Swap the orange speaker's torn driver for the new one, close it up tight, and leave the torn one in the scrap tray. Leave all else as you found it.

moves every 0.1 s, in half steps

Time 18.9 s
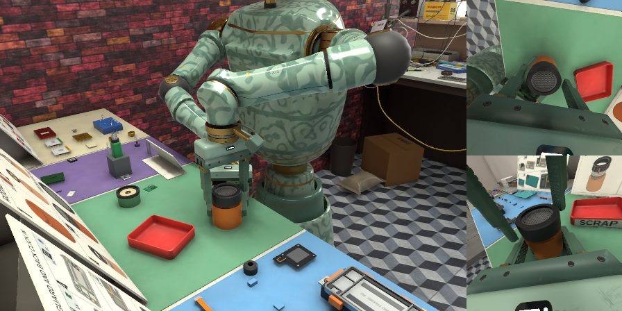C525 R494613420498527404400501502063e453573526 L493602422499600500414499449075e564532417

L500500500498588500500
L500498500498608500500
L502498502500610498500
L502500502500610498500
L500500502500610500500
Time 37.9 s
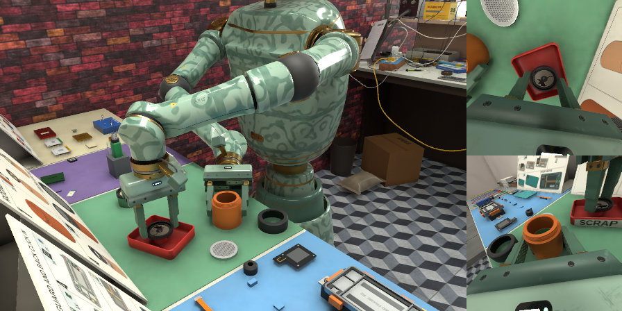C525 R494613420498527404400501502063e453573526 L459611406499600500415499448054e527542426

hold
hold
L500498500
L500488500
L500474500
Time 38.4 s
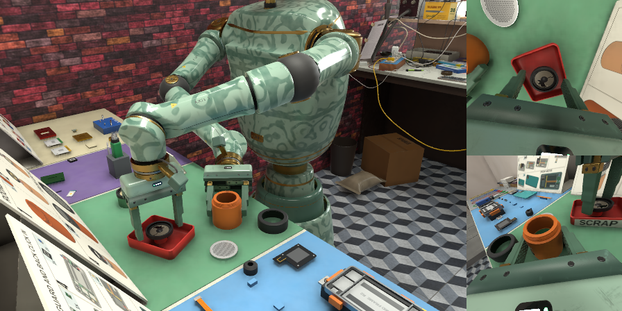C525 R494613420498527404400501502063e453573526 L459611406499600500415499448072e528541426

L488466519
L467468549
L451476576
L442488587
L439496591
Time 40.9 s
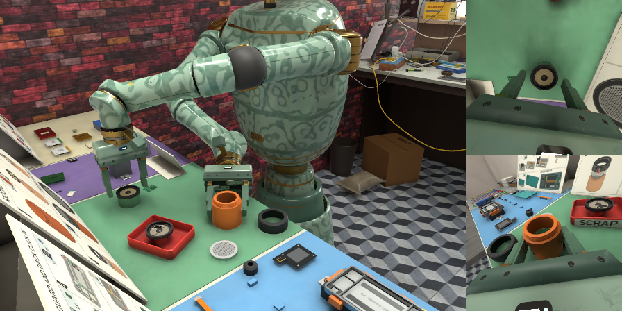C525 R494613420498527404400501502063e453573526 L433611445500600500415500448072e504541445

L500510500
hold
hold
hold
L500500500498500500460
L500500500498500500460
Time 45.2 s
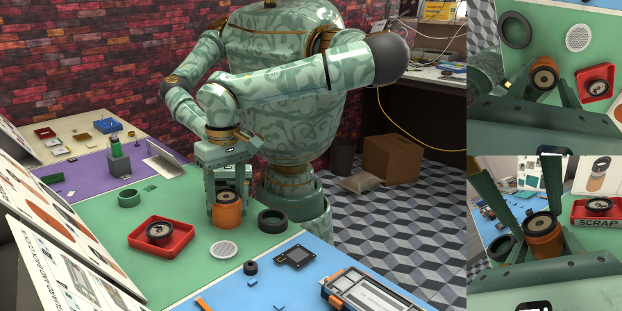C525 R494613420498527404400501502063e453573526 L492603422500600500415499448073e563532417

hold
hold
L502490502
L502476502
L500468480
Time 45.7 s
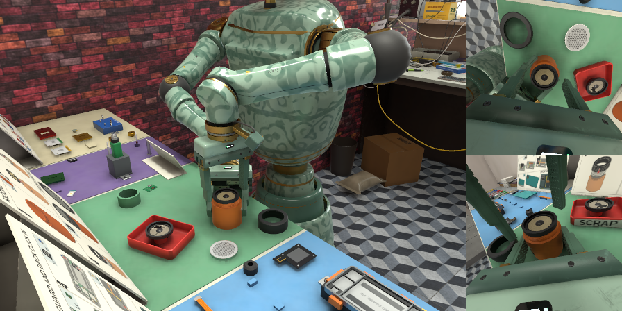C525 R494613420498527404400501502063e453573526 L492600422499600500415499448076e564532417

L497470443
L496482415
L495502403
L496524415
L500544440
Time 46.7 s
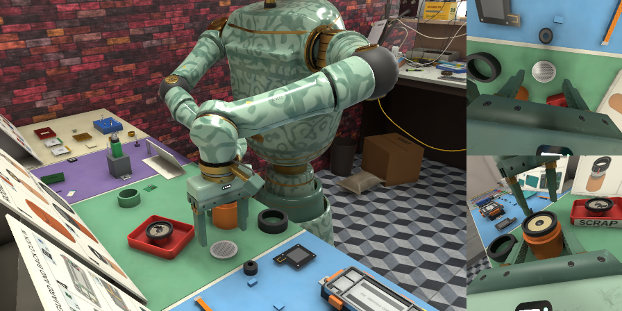C525 R494613420498527404400501502063e453573526 L491609397499600500415499448076e560538416

L500504500
L500502500
hold
hold
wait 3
L502514502
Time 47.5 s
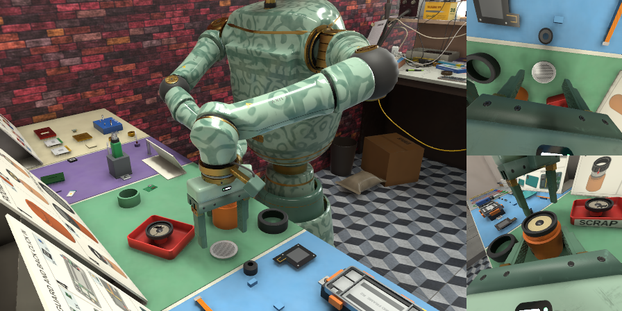C525 R494613420498527404400501502063e453573526 L491610397499600500415499448076e559539416

L502530502
L500536502e494506501
L500528502e492508499
L502518500e498508500
L502510500
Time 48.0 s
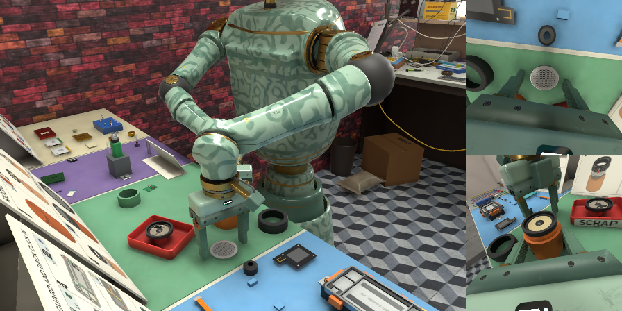C525 R494613420498527404400501502063e453573526 L491617397499600500415499448076e558541416

hold
L500500502
hold
hold
L500498500500500500460
L500498500500500500460
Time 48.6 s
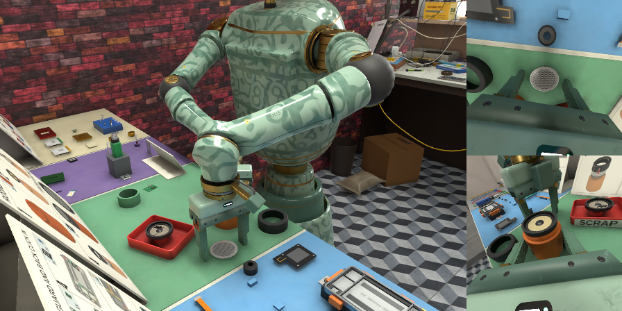C525 R494613420498527404400501502063e453573526 L491618397499600500415499448071e558541416

L500500500500500500460
L502500500500500500490
L502496500500500500490
L500484502500500500490
L500466502
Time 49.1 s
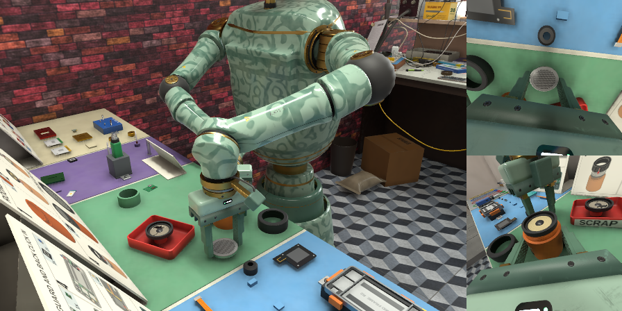C525 R494613420498527404400501502063e453573526 L491616397499600500415499448053e558541416

L500436500
L500412502
L502408522
L502420546
L503450571
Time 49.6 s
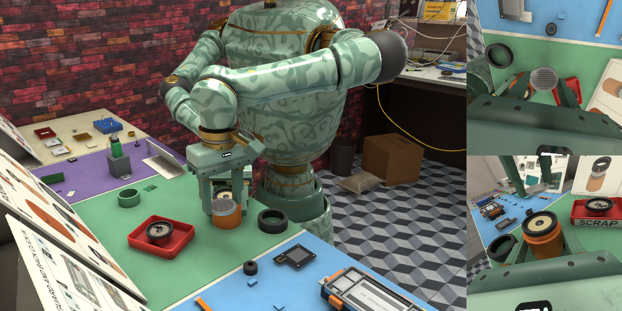C525 R494613420498527404400501502063e453573526 L491594404499600499415498448053e562532417

L506478587
L506500585
L503512573
L501518548
L502520526
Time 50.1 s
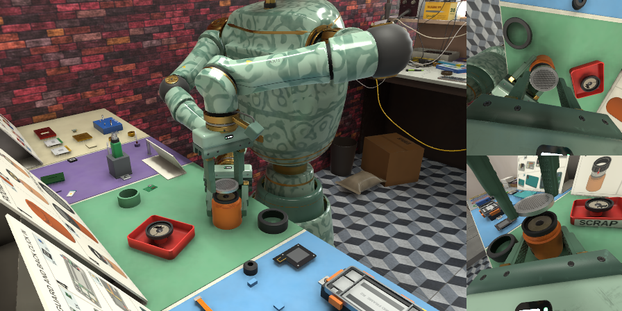C525 R494613420498527404400501502063e453573526 L492596421500600499415499448053e564529417

L501516512
L501508506
L502504502
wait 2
L500498500
hold
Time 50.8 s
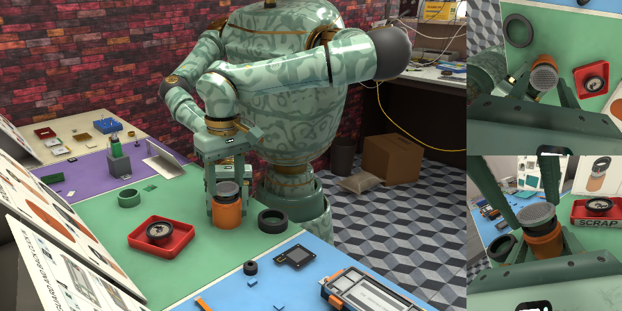C525 R494613420498527404400501502063e453573526 L493598422500600500415499448053e564530417

L500504500
L500512500
L500514500
L500510500
L502506500
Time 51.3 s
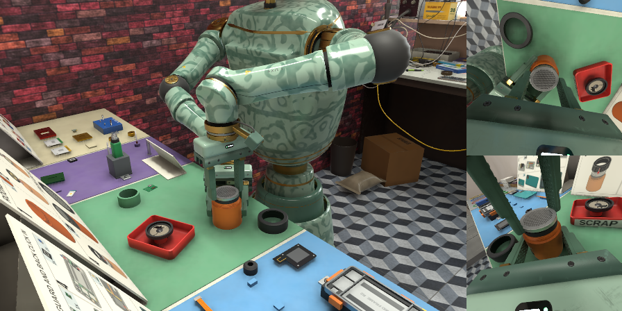C525 R494613420498527404400501502063e453573526 L492601422500600500415499448053e564532417

L502504502
hold
L500502502500500500500
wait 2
L502502500500500500531
hold
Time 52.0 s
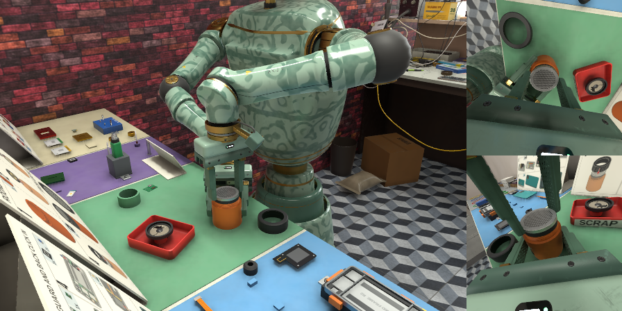C525 R494613420498527404400501502063e453573526 L492601422499600499415499448053e564532417

hold
hold
L500490502
L500476502
L518470498
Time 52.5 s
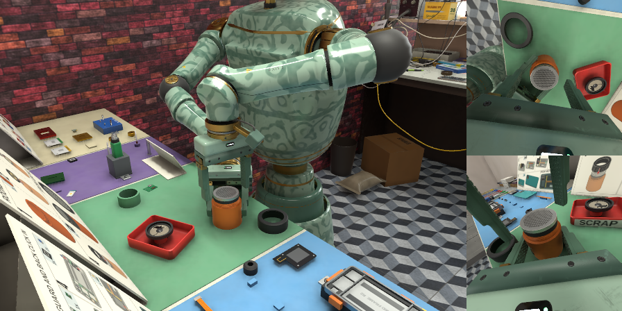C525 R494613420498527404400501502063e453573526 L492599422499600499415499448084e564531417

L555476491
L584490486
L592506485
L580524485
L559542489
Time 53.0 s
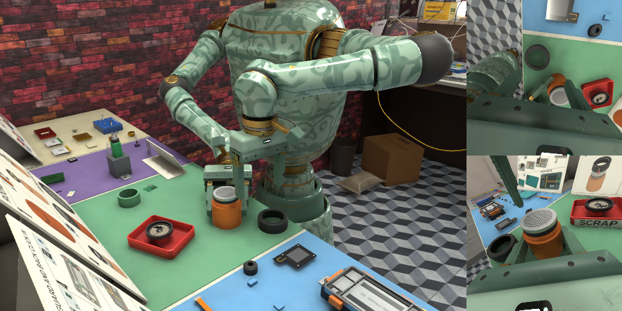C525 R494613420498527404400501502063e453573526 L512599418498600499415498448084e584534419

L537546495
L520540498
L508528501
L502518500
L500508500
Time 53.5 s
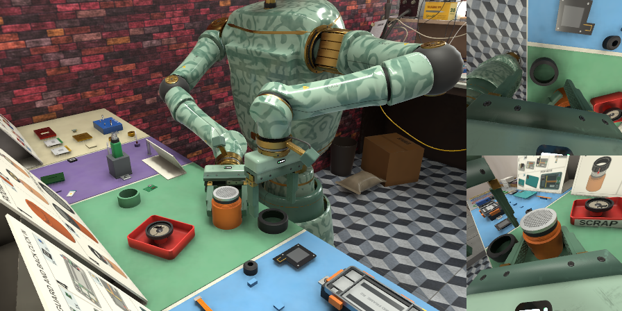C525 R494613420498527404400501502063e453573526 L517608418499600499415499448084e588538420

L500504500
hold
hold
hold
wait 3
L502514502
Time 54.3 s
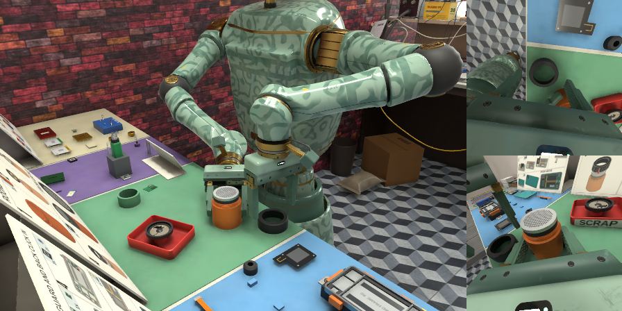C525 R494613420498527404400501502063e453573526 L517609418499600499415498448084e588539419

L502526502
L502530500
L500528500
L500520500
L500510502
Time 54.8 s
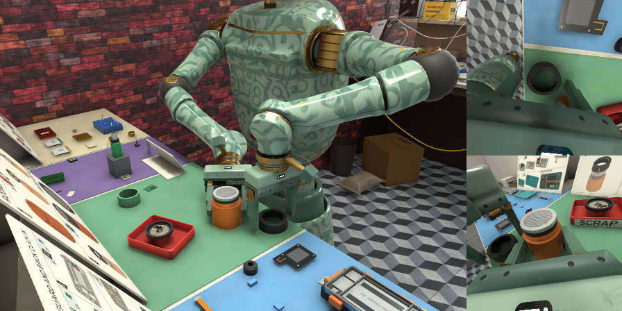C525 R494613420498527404400501502063e453573526 L517616417499600499415499448084e587541419

hold
hold
hold
L500498500500500500460
L500498500500500500460
L500500500500500500460
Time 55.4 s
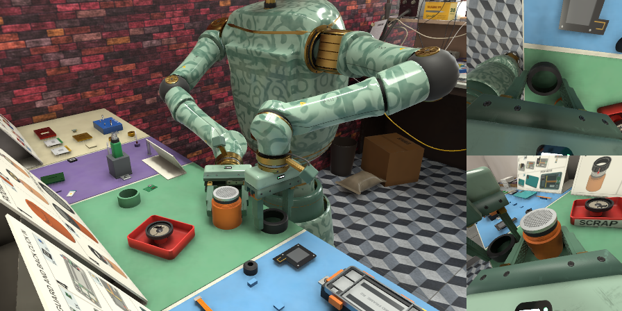C525 R494613420498527404400501502063e453573526 L517616418499600499415499448062e587541419

L502500500500500500460
L502500500500500500490
L500500500500500500490
L500490502500500500490e498490500
L500476502
L500452500
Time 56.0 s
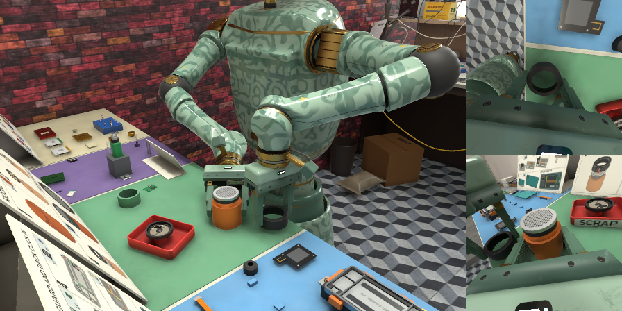C525 R494613420498527404400501502063e453573526 L517613418499600499415499448062e587539419

L500424500
L490410501
L469412505
L445434509
L420462515
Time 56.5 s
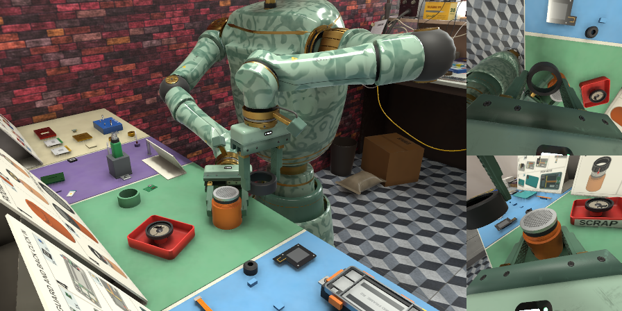C525 R494613420498527404400501502063e453573526 L508593419499600499415499448062e583532419

L414490516
L422506515
L443516511
L467520507
L486516503
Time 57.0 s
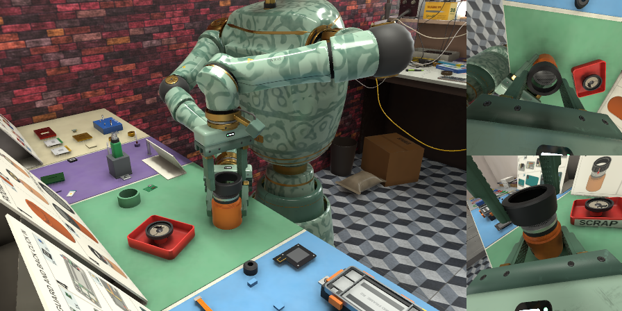C525 R494613420498527404400501502063e453573526 L493595422500600499415499448062e565529417

L496510502
L500506500
hold
hold
hold
L500502502
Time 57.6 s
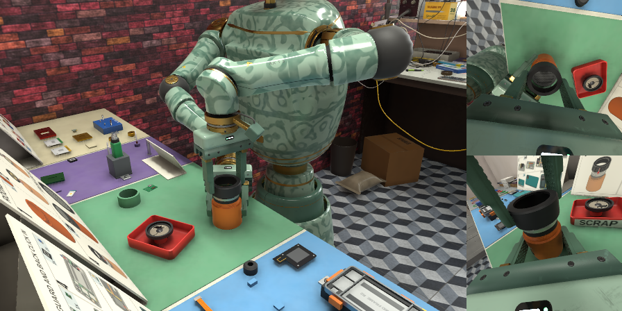C525 R494613420498527404400501502063e453573526 L492597422499600499415499448062e564530417

L500506502
L502516500
L502524500
L500520502
L500510502
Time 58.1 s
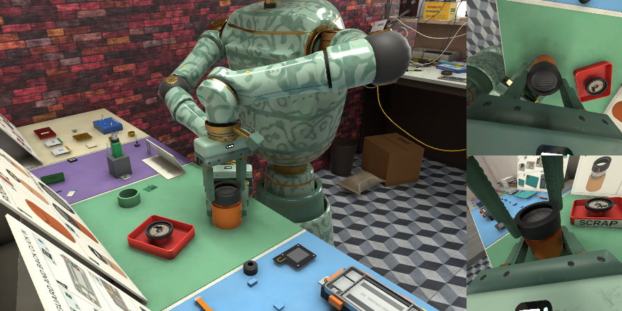C525 R494613420498527404400501502063e453573526 L492601422499600499415499448062e564532417

L502504500
L502504500
hold
hold
L500502500500546500500
L500502500500592498500
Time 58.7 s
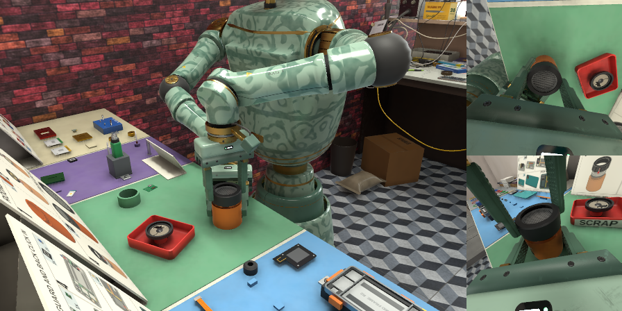C525 R494613420498527404400501502063e453573526 L492602422499600499409499460062e564533417

L500502500500610498500
L500502500500612500500e504516498
L502502500500612500500
L500502502500612498500
L500502502498612498500
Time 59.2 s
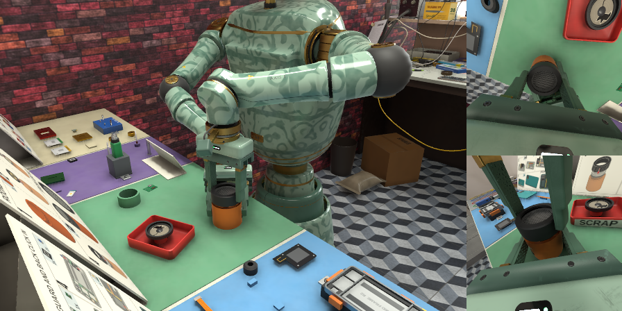C525 R494613420498527404400501502063e453573526 L492602422499600500425499566062e565537416

L500502502498612498500
L500502500500612498500
L500504500500612498500
L500502500498612500500
L500502502498612500500
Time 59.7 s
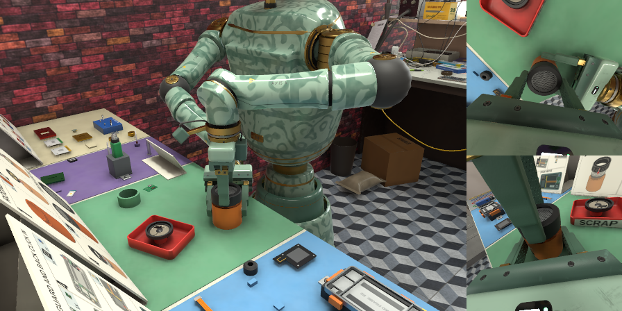C525 R494613420498527404400501502063e453573526 L493602422499600500520500598062e565542416

L500502502498612500500
L500502502498612500500
L500502502498612500500e500510500
L500504502500612500500
L500504502500612500500
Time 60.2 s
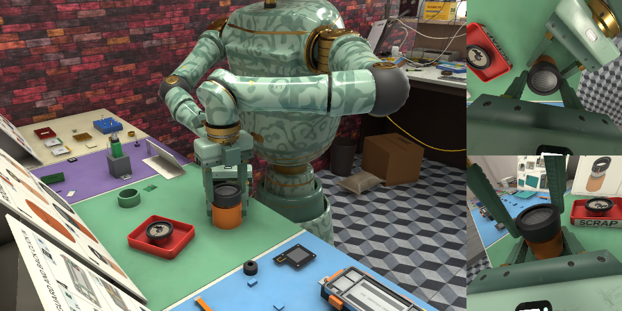C525 R494613420498527404400501502063e453574526 L493602422499600500595501533062e565546416

L500502502500612500500
L500502502500612500500
L500502502500612500500
L500502502500612500500
L500502502500612500500
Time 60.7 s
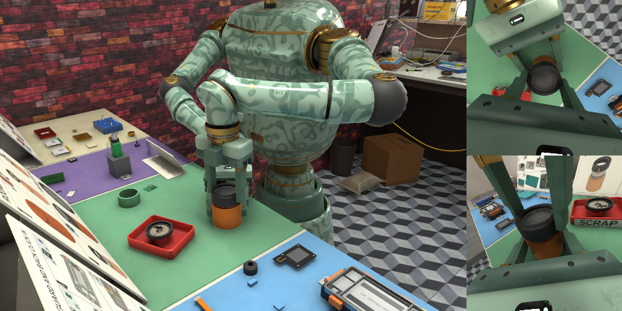C525 R494613420498527404400501502063e453573526 L492602422499600500576500435062e565551416

L500502502500612500500
L500502502500612500500
L500502502500612500500
L500502502500612498500
L500502502500612498500
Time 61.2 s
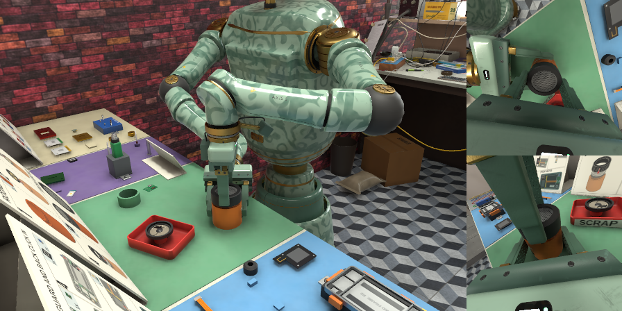C525 R494613420498527404400501502063e453573526 L492602422499600499482499402062e565556417

L500502502500606500500
L500502502500566500500
L500502502500524500500
hold
hold
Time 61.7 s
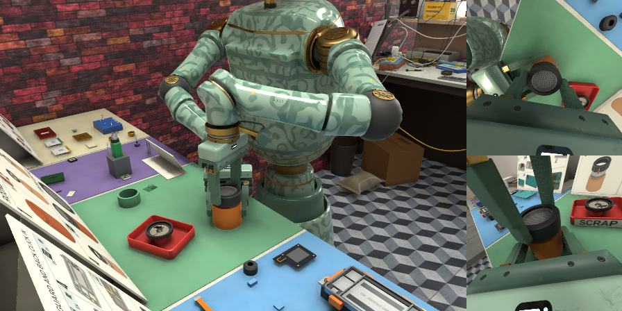C525 R494613420498527404400501502063e453573526 L492602422499600499445499417062e564559418

L500502502500500500512
hold
hold
hold
L500500500500492500500
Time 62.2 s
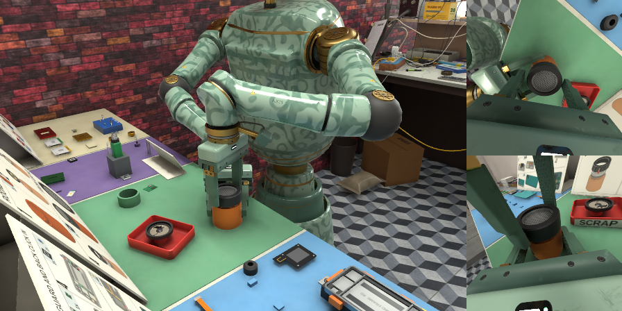C525 R494613420498527404400501502063e453573526 L492602422499600500445499416074e564559418

L500500500500456500500
L500498500500416500500
L502498500500396500500
L502498500500394500500
L500498500500392502500
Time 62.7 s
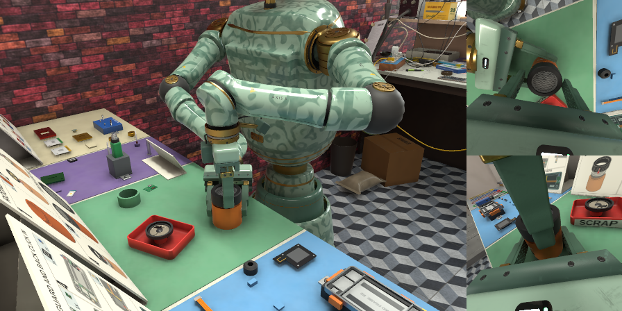C525 R494613420498527404400501502063e453573526 L492602422499600500524500403074e565555417

L500498500498392502500
L502498500500394500500
L500498502500394500500
L500498500500392500500
L500498500500394500500
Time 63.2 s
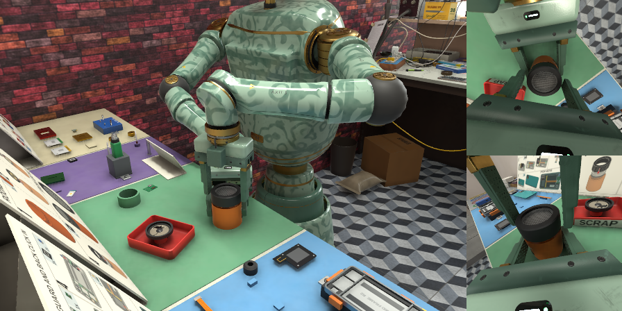C525 R494613420498527404400501502063e453573526 L492602422499600500592500460074e565551416

L500500500500394502500
L500500502500394500500
L502498500500394500500
L502498500500392500500e498476500
L500500500500392500500
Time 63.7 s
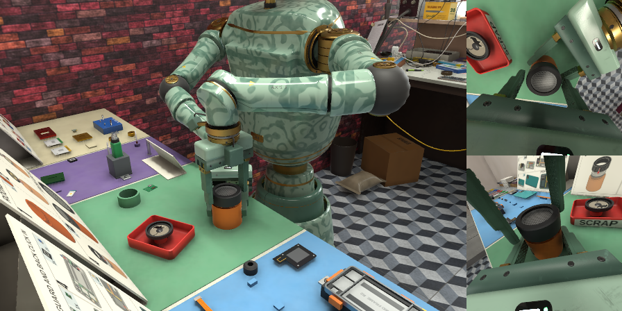C525 R494613420498527404400501502063e453573526 L493602422499600500577501564074e565546416

L500498500500394502500
L500498502500394502500
L500498500500394500500
L500500502500392500500
L500498500500392500500
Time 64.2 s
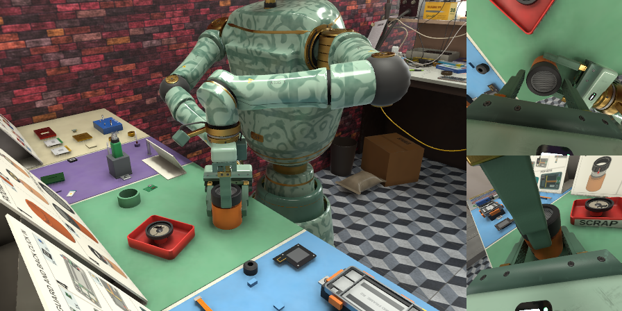C525 R494613420498527404400501502063e453573526 L492602422499600499486501599074e565542416

L502498500500394500500
L502498500500394502500
L500498502500394502500
L500500500500392500500
L500500500502392500500e494478501
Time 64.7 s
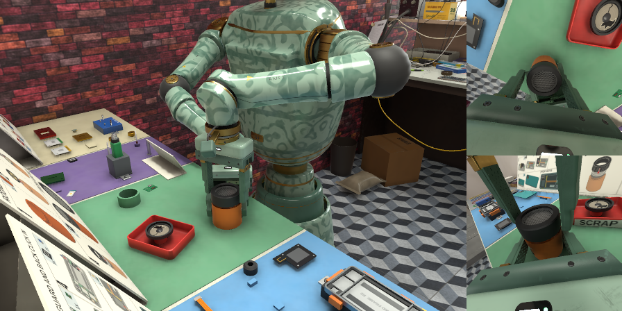C525 R494613420498527404400501502063e453573526 L492602422500600499409500541074e564537416

L500498500500400502500
L500498500500438502500
hold
L502500500500498500500
hold
L502498502500500500460
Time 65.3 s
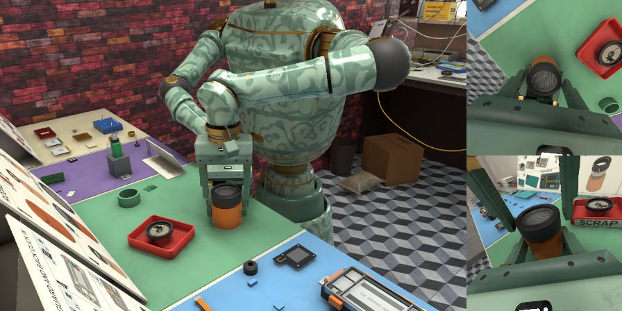C525 R494613420498527404400501502063e453573526 L492602422499600499400499505074e564535416

L500498502500500500460
L500498500500500500460
L500500500500500500490
L500500500500508500490
L500500500500546500490
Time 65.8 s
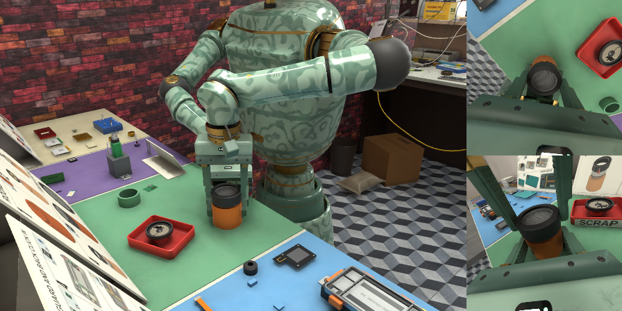C525 R494613420498527404400501502063e453573526 L493602422499600500400499507062e564535416

L500500500500586500500
L500500500500604500500
L500500500500606498500
L500500500500606498500
L500500502498606500500
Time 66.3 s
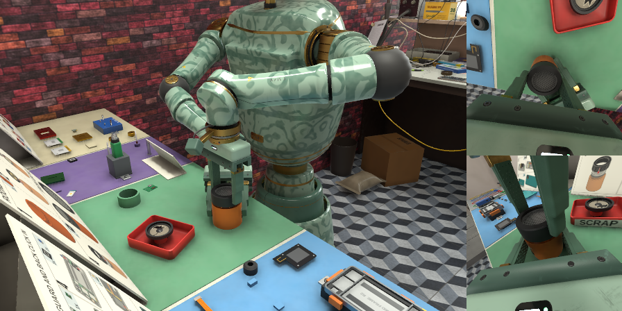C525 R494613420498527404400501502063e453573526 L493602422499600500444499583062e565539416

L500500502498606500500
L500500502500608498500
L500500500500608498500
L500500502500608500500
L500500502500606500500
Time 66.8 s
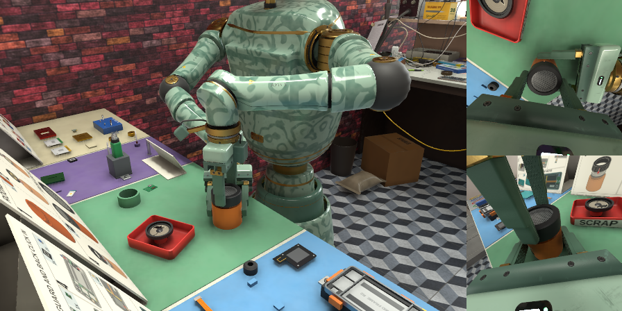C525 R494613420498527404400501502063e453573526 L493602422499600500541500591062e565544416

L500500502498606500500
L500500502500608500500
L500500502500608500500e502510500
L500500502500608500500
L500500502500606500500
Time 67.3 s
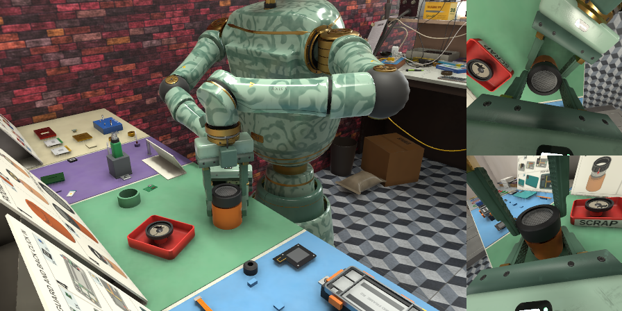C525 R494613420498527404400501502063e453573526 L493602422499600500599501514062e565548416

L500500502500606500500
L500500502500608500500
L500500502500608500500
L500500502500606500500
L500500502500606500500
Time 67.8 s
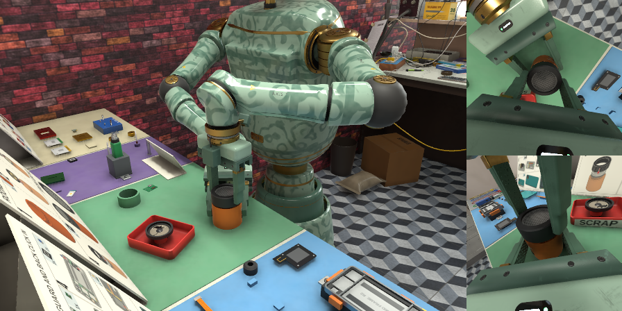C525 R494613420498527404400501502063e453573526 L492602422499600500572500431062e565552416

L500500502500608500500
L500500502500608500500
L500500502500608500500
L502500502500606498500
L502500502500598498500
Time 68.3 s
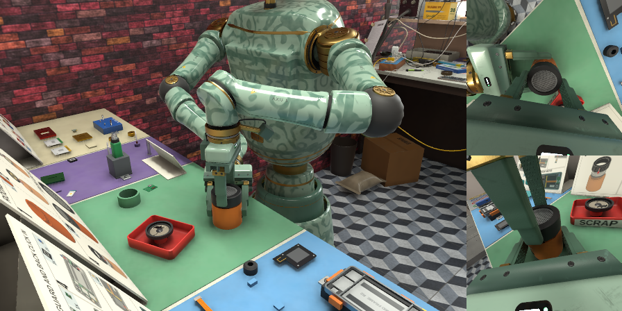C525 R494613420498527404400501502063e453573526 L492602422499600500479499402062e565558417

L500500502500562500500
L500500502500522500500
hold
L500500502500500500500
L500500502500500500513
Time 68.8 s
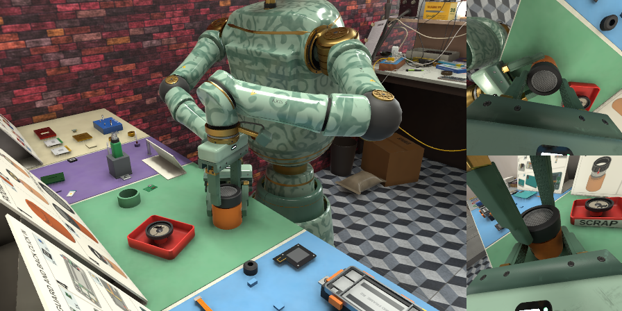C525 R494613420498527404400501502063e453573526 L492602422499600500445499417062e564559418

hold
hold
hold
L502498500500492500500
L502498500500456500500
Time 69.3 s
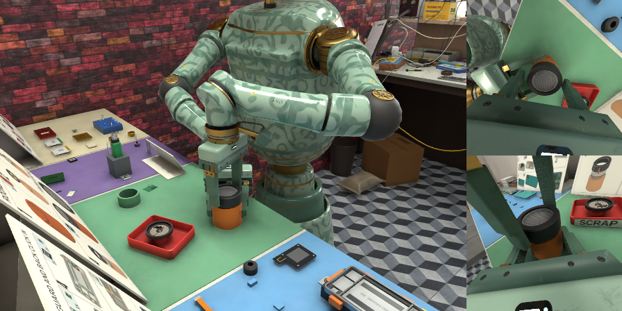C525 R494613420498527404400501502063e453573526 L493602422499600500450499413075e564559418

L500498500500416500500
L500500500500396500500
L500500500500392502500
L500498500498394502500
L500498500498394500500
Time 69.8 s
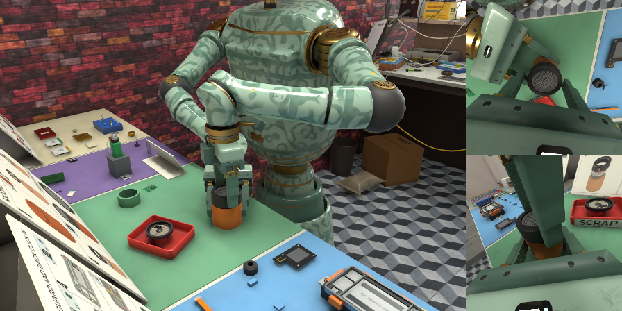C525 R494613420498527404400501502063e453573526 L492602422499600499543500410075e565554417

L500498500500392500500
L502500500500392502500
L502500500500394502500
L500498500500394500500
L500498500500392500500
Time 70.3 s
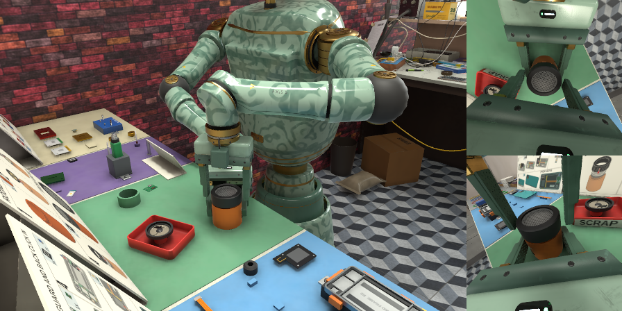C525 R494613420498527404400501502063e453573526 L493602422499600499598501479075e565550416

L500498500500392500500
L500498500500394500500
L500500500500394500500e498478500
L500500502500394502500
L500498502500394502500
